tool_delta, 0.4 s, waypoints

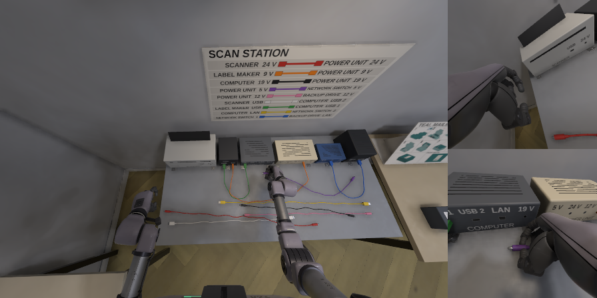R 268 936 246, -44 89 13, 46 10 88, 0, tips 13 36 107, 21 54 108, 5 43 69, -11 40 60, -27 38 56. L -334 767 73, -2 99 10, 20 10 -98, 13, tips 16 -27 108, 23 -66 109, 5 -43 74, -11 -40 66, -27 -38 59. Base. Head 0 66. Camera 934, 0 91 41, 100 0 0

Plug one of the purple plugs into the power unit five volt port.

R500497497t507524486i498478483m500500496r500501497l500500498 L500500500500500500499t499500500i500500500m500500499r500500500l500500500
